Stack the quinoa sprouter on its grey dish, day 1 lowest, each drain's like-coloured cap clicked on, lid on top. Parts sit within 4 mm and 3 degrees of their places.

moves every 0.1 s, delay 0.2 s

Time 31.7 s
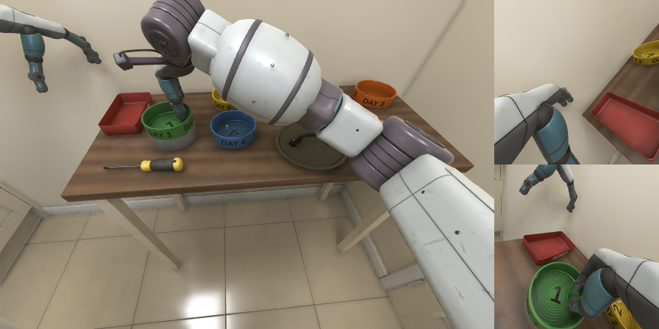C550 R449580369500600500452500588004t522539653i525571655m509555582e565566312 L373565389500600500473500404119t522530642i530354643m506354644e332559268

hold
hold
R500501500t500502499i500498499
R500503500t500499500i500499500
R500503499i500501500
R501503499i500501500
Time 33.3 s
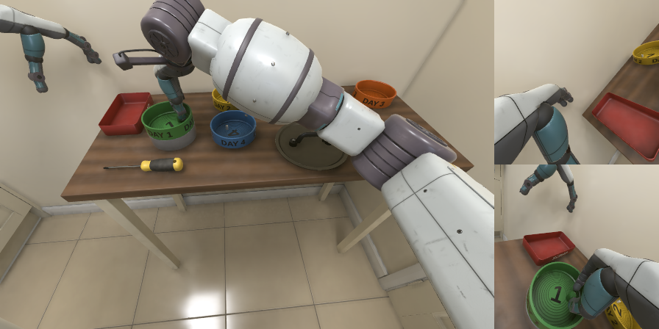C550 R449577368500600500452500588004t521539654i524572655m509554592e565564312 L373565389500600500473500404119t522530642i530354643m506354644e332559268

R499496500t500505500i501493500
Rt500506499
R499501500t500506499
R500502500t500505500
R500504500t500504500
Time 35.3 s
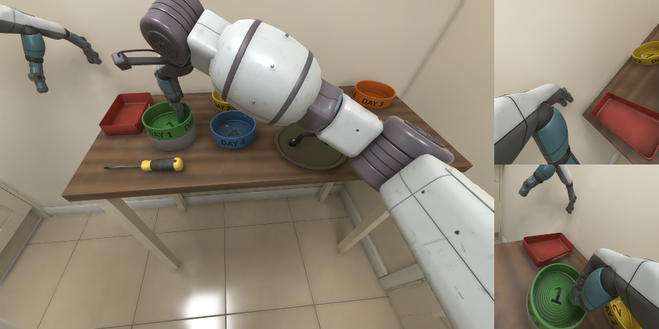C550 R448579369499600501452499588000t520549653i525564655m509555582e565565313 L373565389500600500473500404119t522530642i530354643m506354644e332559269

R501509501 L502492501
R501500501t502508498i502490497m500500499 L508483499500501500500
R501489501 L516478495500504500500
R504476502t501502499i500498499m500500502e501483504 L531478491500507500500
R509468503t501489500i498513500m500500507 L543483488500509500500
R519473506500501500500t501481500i497522500m500500508 L546491489500509500500
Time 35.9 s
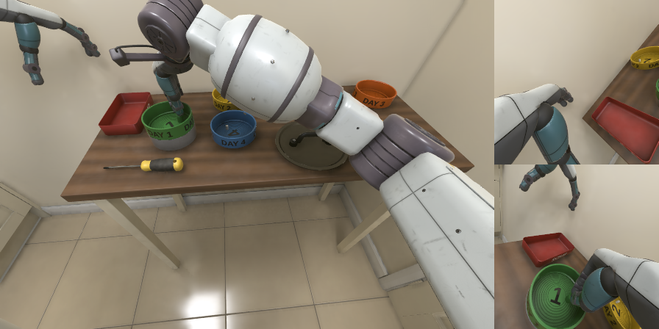C550 R449575368500600500452500588000t521549653i526564655m509555581e565562312 L378557387500600500469500405119t522530642i530354643m506354644e331550269

R527482509t500481501i497521500m500500508 L543498492500509500500
R530488511500502500500i498514500m500500503 L541502495500509499500e497438493
R530491510m500500503 L539504497500509499500e501433494
R530493510500502500500t500499500 L538505498500508499500e507443502
R533495512 L541507499500509498500
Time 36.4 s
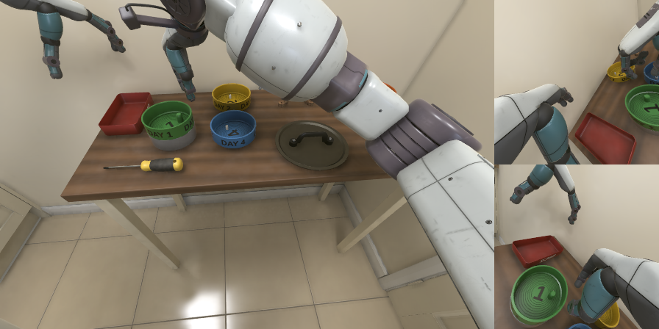C550 R462564373500600500454500589022t521529654i522587655m509555591e573557312 L403554383499600500453500412119t522530642i530354643m506354644e330521267

R538495515500502500500 L548510502500511498500
R543496516500503500500 L552513504500512499500
R545497515 L555514505500512499500
R545498515500502500500e528497490 L554514507500511499500
R544499516500503499500 L552515510500511499500
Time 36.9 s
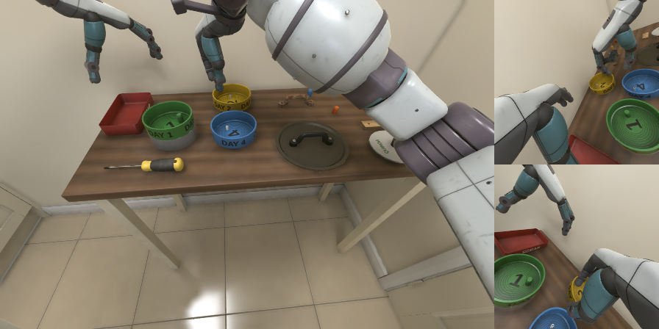C550 R483561381500600500458500591022t521529654i522588655m509555592e586557308 L428559384499600500437499423119t522530642i530354643m506354644e339496276

R544499516500503499500 L551516512500512499500
R544499515500502500500 L551517515500512499500
R544501515500502500500 L550518517500512499500
R545502516500503500500 L549518519500511499500
R543502515500503500500 L547518521501511499500
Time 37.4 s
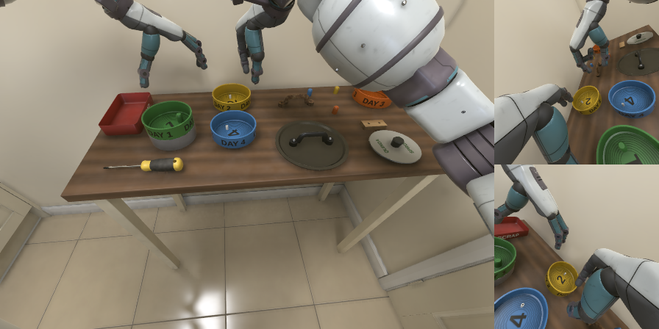C550 R504561388500600500461500592022t521529654i522588655m509555592e599557302 L452566390499600499423499436119t522530642i530354643m506354644e357485297

R539502514e519499489 L545518522501511499500
R535503512501502500500 L541518522500510499500
R530504511501502500500 L536517522500508499500
R525505509500502500500 L528515519501506499500
R519506507 L521513516501505499500
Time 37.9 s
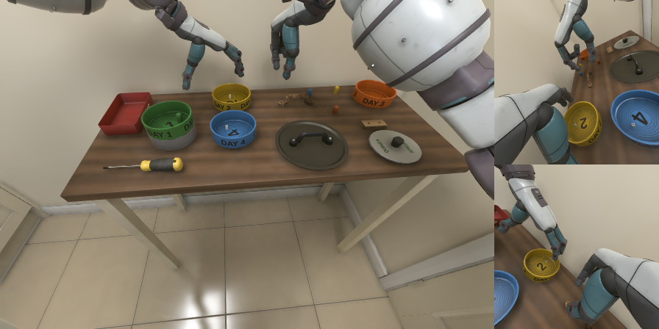C550 R526562396499600500466500594022t521529654i522588655m509555592e608557297 L477576402499600499412499453119t522530642i530354643m506354644e376489316

R513505504 L514510511501504499500
R507504502 L508508507
R503503501 L504504503
hold
hold
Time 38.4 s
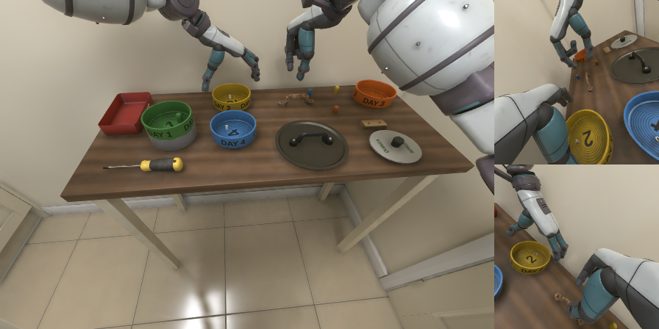C550 R533565398500600500466500594022t521529654i522588655m509555592e610558295 L484581407500600500409500458119t522530642i530354643m506354644e383494323

L499501500
hold
hold
hold
L499502499
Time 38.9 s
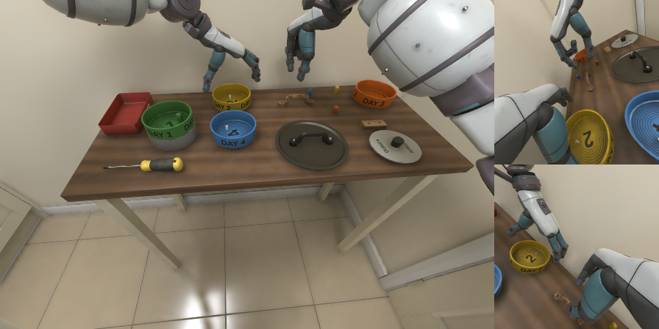C550 R533565399500600500466500594022t521529654i522588655m509555592e610558295 L484581407500600500409500458119t522530642i530354643m506354644e382494323

L499504499
L498508499
L498512499
L499514499
L500514500t500498501i500502501m500501501
L500511500t500495504i500505504m500505504
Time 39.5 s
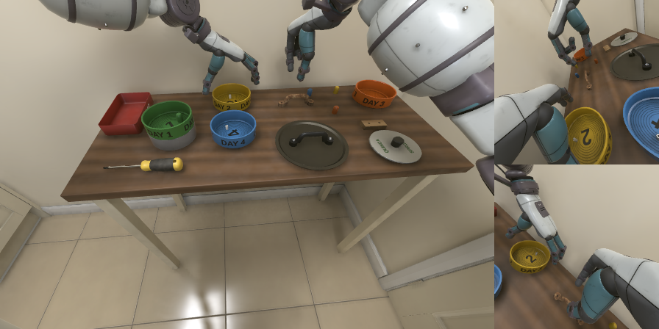C550 R533565399500600500466500594022t521529654i522588655m509555592e610558295 L483586407500600500409500458119t522530642i530354643m506354644e382496323

L500509500t500491505i500508506m500508506
L500506500t500489506i500511507m500511507
L500504500i500512507m500511507
Lt500495504i500511506m500511505
Lt500503499i500506502m500511502
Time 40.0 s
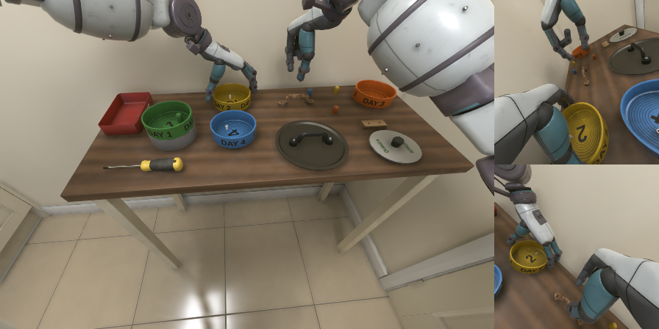C550 R533565399500600500466500594022t521529654i522588655m509555592e610558295 L483590407500600500409500458119t522519648i530365651m506365652e382498324

Lt500508495i500501500m500511501
L500502500t500495501i500503501m500499500
Lt500486505i500504502
Lt500480507i499508503m500496500
Lt500484505m500502501
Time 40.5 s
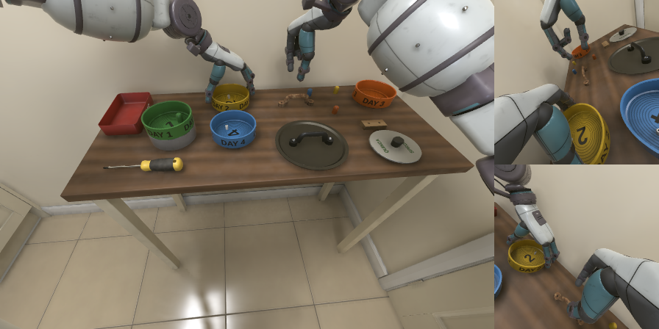C550 R533565399500600500466500594022t521529654i522588655m509555592e610558295 L483590407500600500409500458119t521522648i530368653m506371654e382498324

Lt501488503i499511503
Li499510504m500505501
hold
L500501500t500491502
R504501502500499499500 L500496500
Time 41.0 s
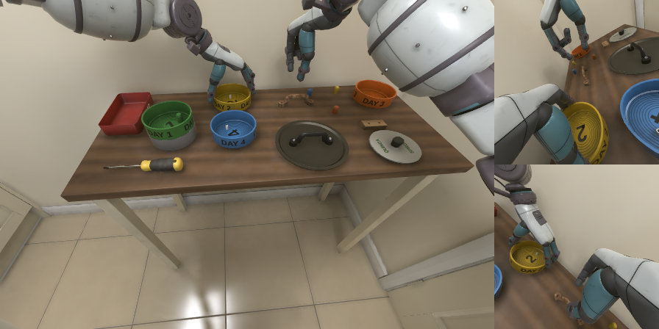C550 R533565399500600500466500594022t521529654i522588655m509555592e610558295 L483590407499600500409499458119t522517650i530366652m506369655e383497324

R509503503501498499500 L500490499
R517506504502495499500 L497478497500501499500e495490493
R527508505502492499500 L493468492t498492502i500511504e491486489
R538509505502489498500 L486461484500502500500
R544511504503488497500 L478461475500503500500
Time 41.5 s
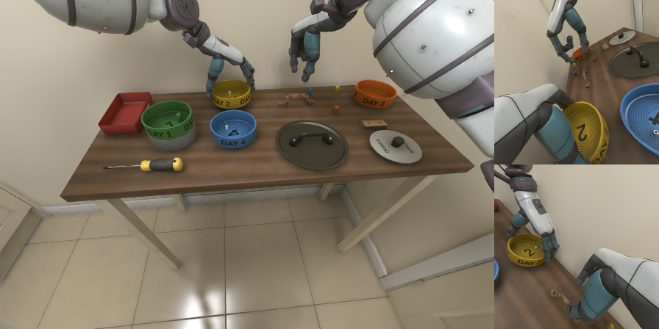C550 R540567400501600502460499592022t521529654i522588655m509555592e613559292 L482582405500600500409500459119t522517650i530366652m506369655e380494321

R547514505503487497500 L470466468500504500500
R548514509503486496500e516501486 L466473464500504500500
R547513515503485496500 L464480462499504500500
R544514520503485496500 L462484461499504500500
R538515527503486496500 L462487461499505501500
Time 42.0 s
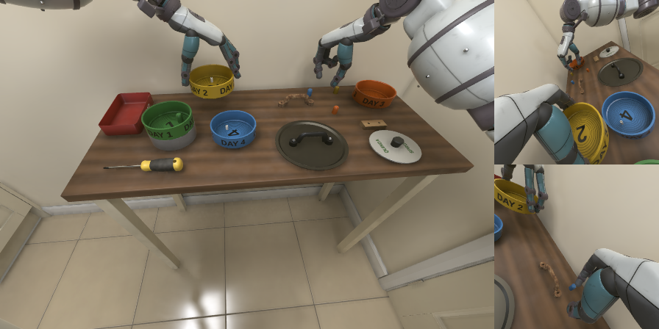C550 R564574406506599508438497578022t521529654i522588655m509555592e621561286 L467566389501600501406501465119t521518650i531366652m506370655e361492305

R532514531503487495500 L463490461499505501500
R524512532502489495500 L466493464498504501500
R517511530502491496500 L469496468498504500500
R509510525501493497500 L475499475499503500500
R506509520501495498500 L481502481499502501500
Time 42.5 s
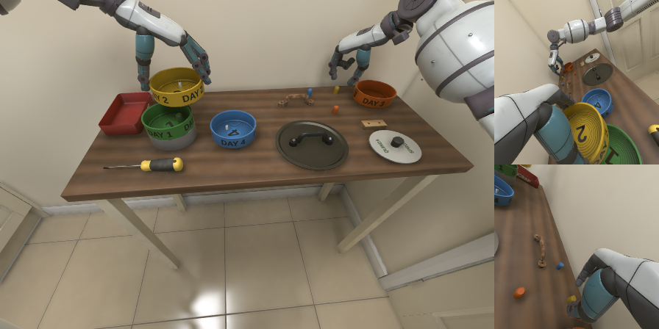C550 R580581421509599514422499562022t521529654i522588655m509555592e613557294 L449561369500600501404501473119t521518650i531366652m506370655e342504286

R503506513501498498500 L489503487499502501500
R502506507 L494504493
R500502503501500499500 L498502497
R500501501 Lt500491502i499512504m501504500
hold
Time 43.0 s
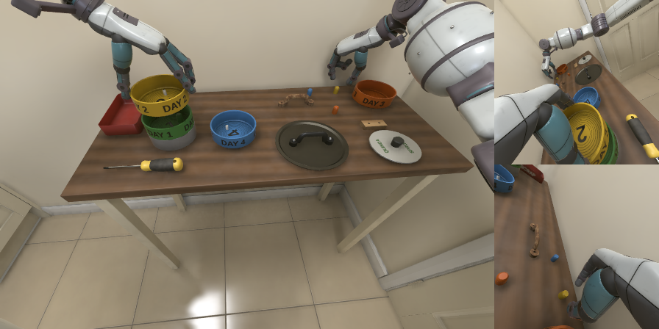C550 R582584427511598515419500559022t521529654i522588655m509555592e606555298 L443562363500600500403500475119t521518650i531366652m506370655e337511281

R500500500
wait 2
R498501499 L499502500499500500500
R497502498 L499504500
R496506497 L499508500499500499500
R495509496t500503500i500498500 L500511500499500499500
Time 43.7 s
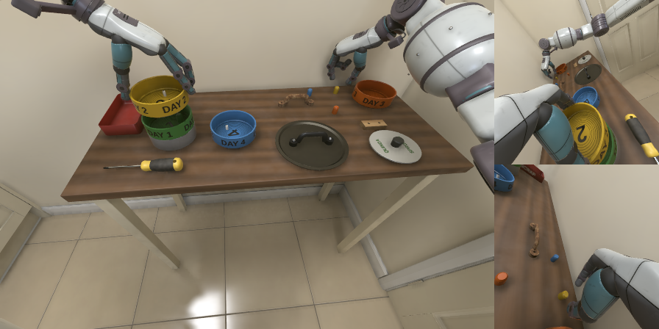C550 R581585427511598516419500559022t521529654i522588655m509555592e607555298 L443563363500600499403500475119t522518650i531366652m506370654e338511281

R496512497t500506500i501494500 L500513501
R498512498t500506500 L500513501
R499510499t500506500i501494500e502503498 L500511500
R500508500t500505500i500495500 L500509500
R500505500t500505500i500495500 L500507500
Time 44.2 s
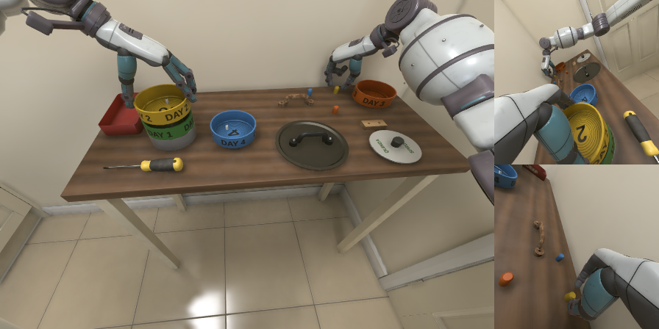C550 R580590426511598516419500559012t521536654i523581655m509555592e608559296 L443570363501600498403500475119t522518650i531366652m506370654e337512281

R500505500t500505500i501495500 L500506500t499492502i498513504
Rt500505500i501494500 L500504500
Rt500505500i501495500 L500503500
Rt500501499i500499499
Rt500505498i500495498m500500499
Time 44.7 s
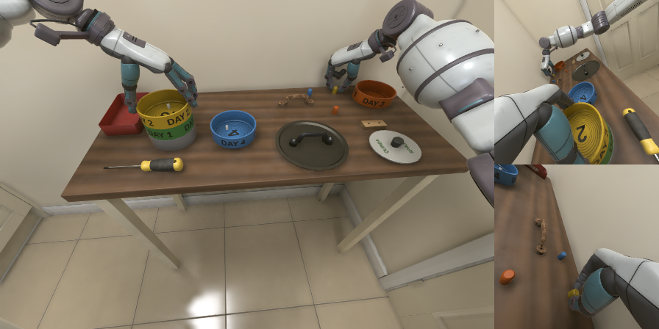C550 R580592426511598516419500559004t521541654i524575656m509555592e608560296 L443572363500600498403500475119t521518650i530367652m506370654e337513282

Rt501509497i501491497m500499496
Rt501511497i502490497
Rm500500496
Rm500500496
Rm500500496
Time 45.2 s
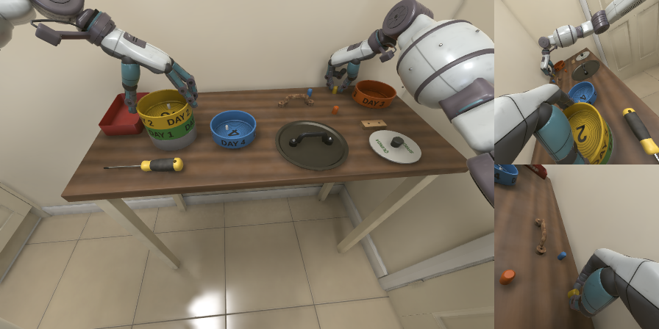C550 R580592426511598516419500559002t521542653i524574655m509554589e608560296 L443572363500600498403500475119t521518650i530367652m506370654e337513282

Rm500500496
R500499500 Lt500494501i499510503m500503500
R499495500m500500496 Lt500498500i500503501m500501500
R497490499 L500501500t500501500i500499500m500499500
R489484496500499500500m500500496 Lt500501500
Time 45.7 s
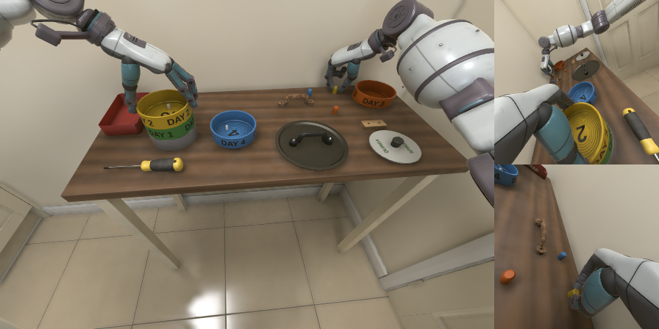C550 R580591426511598516419500559002t521542653i525574655m509554583e608559296 L443572363500600498403500475119t521518650i530367652m506370654e337513282

R479479492500498500500 Lt500501500i500500499m500499500
R466478487500496500500m500501498 Lt500500499i500498498m500499499
R457480483499496500500 L499500500t500503498i500492496m500497498
R452483481499496500500e500500500 Lt500505496i500490494m500492495
R451484481500495501500e499499501 L499499500t500508494i499494493m500489493
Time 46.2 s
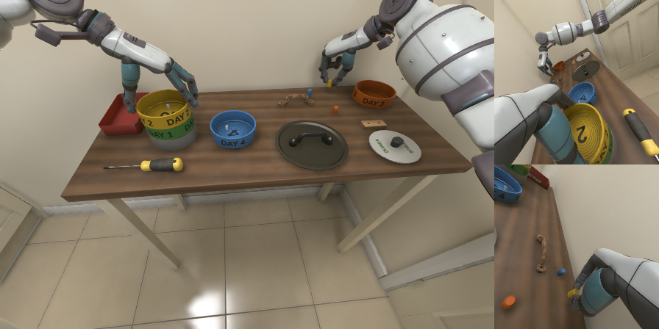C550 R564580419511598516416500555002t521542653i525574655m509555579e608559296 L443572363501600498403500475119t521523648i530364651m506367653e337513281

R450485480500495501500 L500497500t504509494i499491491m500488492
R450487480499495501500 L500494500t500504497i500491493
R449489480499495501500 L500489500i500494496
R449489481499495501500 L499483500i500499500
R449489480499495500500 L494479502500498500500i500502501
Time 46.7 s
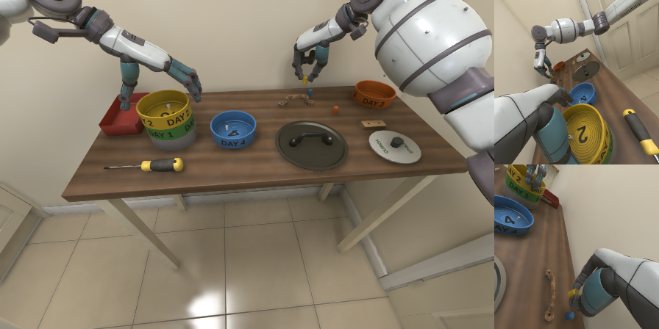C550 R540574410509598517412500548002t521542653i525574655m509555579e606559297 L443570363501600498403500475119t522530642i530352642m506354644e337512281

R450490480500496500500e488498508 L486477505500496500500
R449490480500496501500e487497509 L476480509500494500500
R449490480500495501500e484497510 L469484512500492501500
R449490481499495500500 L465489513500491501500
R449491481499495500500t503510497m500501500 L464492513500490500500
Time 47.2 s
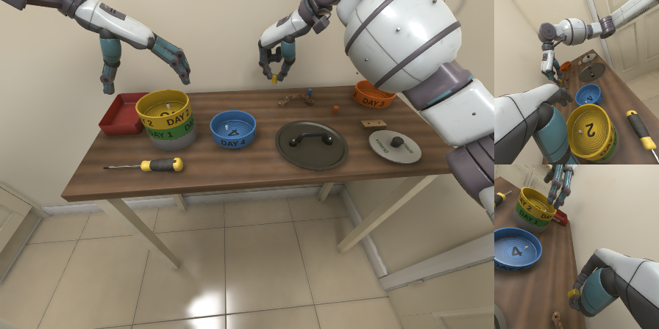C550 R510568398508598518408500539002t521542653i525574655m509555579e599559302 L432558367501600498406500465119t521530642i530354643m506354644e335515277

R449492480500495501500 L463494514501490500500
R449492479500495501500 L463495515501490501500
R449492480500495500500 L464496514501490501500
R449493480500495500500e475493511 L466496513500491501500
R449494480500495500500 L468498512500492501500
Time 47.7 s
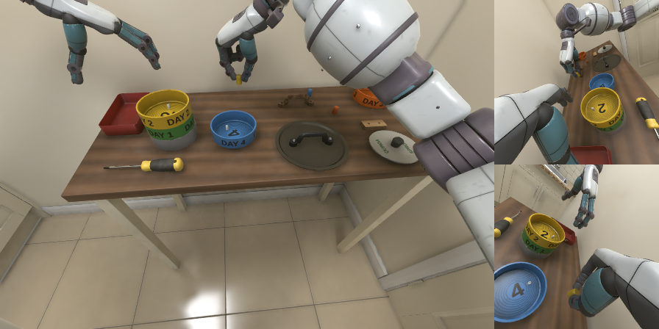C550 R483563387506598518405500531002t523543653i524575655m509556579e586557308 L412556374501600499414500449119t521530642i530354643m506354644e331524271

R450493480500496501500 L472499511501492501500
R450494480500496501500 L476500509501493501500
R451495481500495500500 L480500508501495500500
R455496482500495500500 L484502506500496500500
R461497484500496501500e480487507 L488503505500497500500
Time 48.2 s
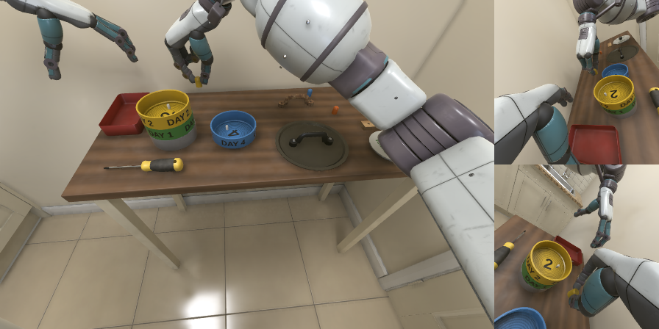C550 R457560376505598519403500523002t523543653i524575655m509556579e571554313 L399555380501600500421501439119t521530642i530354643m506354644e330529269

R469499488500497501500e489478506 L493503503500498501500
R477500491e495476504 L497503501
R485502493500499500500e498483502
R492503496t500509497i501490497e501489501
Re502495500
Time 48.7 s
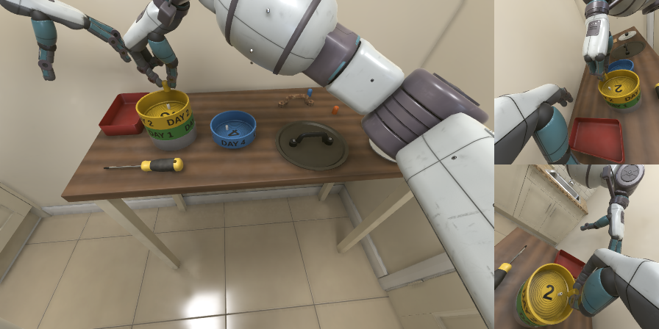C550 R443561371504598519402501519002t523543653i524575655m509556579e564545316 L396557381500600500422500437119t521530642i530354643m506354644e329530268

hold
R500500500
hold
hold
hold
R501504499
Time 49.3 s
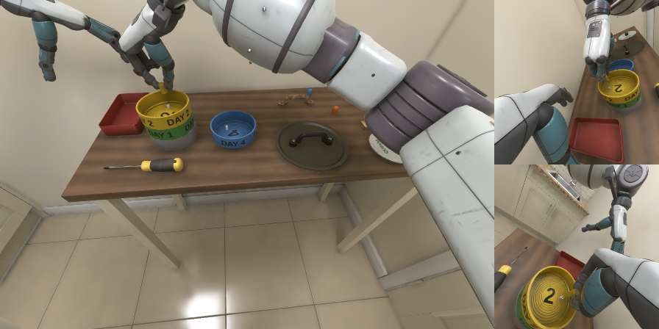C550 R443561371504598519402500519003t522542653i524574655m509556579e564544316 L396557381500600500422500437119t521530642i530354643m506354644e329530268

R501508498
R501511497
R501512497
R500513498
R500512500
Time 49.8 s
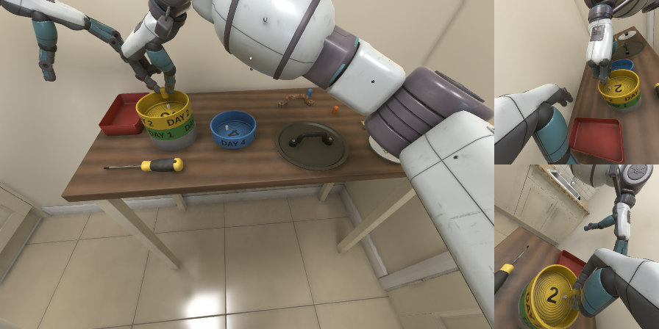C550 R443565370504598519402500519003t522542653i524574655m509556579e566547315 L396557381500600500422500437119t521530642i530354643m506354644e329530268

R499510502
R498508504
R497506504
R497505504
R498504502
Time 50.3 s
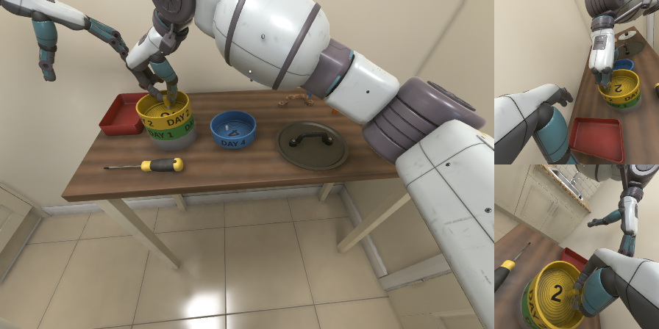C550 R442570371504598519402500519003t522542653i524574655m509556579e565550315 L396557381500600500422500437119t521530642i530354643m506354644e329530268

R500504500
hold
hold
hold
R500501499t501505499i501495499
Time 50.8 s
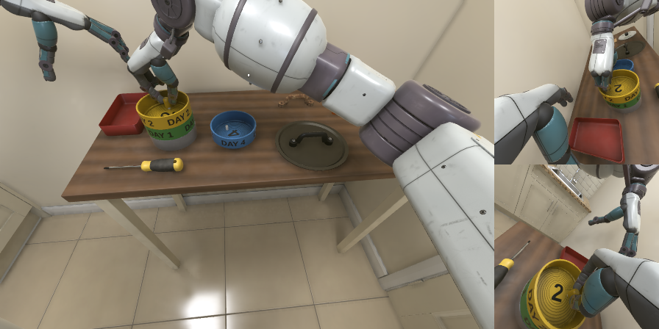C550 R442572371504598519402500519002t522543653i524574655m509556579e565551315 L396557381500600500422500437119t521530642i530354643m506354644e329530268

R500503499t501500500i500499500
Rt500499500i500501500
R501502500t500499500
R501502500t500499500i500501500
R500502500i500501500
Rt500498500i500503500
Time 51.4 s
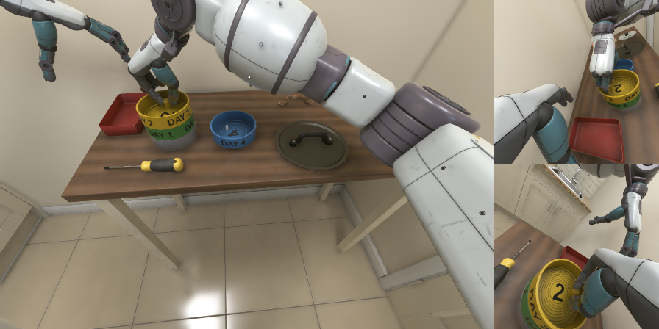C550 R442573371504598519402500519005t522541653i524576655m509556579e565551315 L396557381500600500422500437119t521530642i530354643m506354644e329530268

R500499500
R500497500t500498500m500499502
R500494500t500501500i500498500m499498514
R500490500t500504500i500495500e501492501
R500488500499500501500e500489502
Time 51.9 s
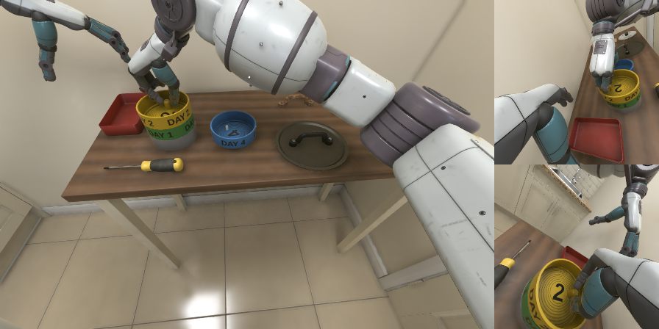C550 R442572371504598519402500519008t522539653i524579655m509555582e565551315 L396557381500600500422500437119t521530642i530354643m506354644e329530268

R499489501495500501500i500495500e499485502
R498493502490499502500t499503500i500495500e497482502
R498496503487499503500t499503500i500495500e497481502
R498499503488500503500t500503500i501495500e496484502
R499501502492501502500t500503500i501495500e499488501
